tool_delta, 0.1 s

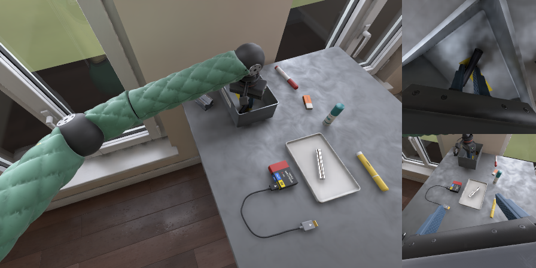R 399 359 52, -43 58 69, 73 -22 64, 110. L 133 583 481, 12 99 8, -88 7 47, 19. Camera 604, -5 85 52, 100 6 0

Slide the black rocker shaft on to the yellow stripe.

R500500500500500500500 L496506500498500481499
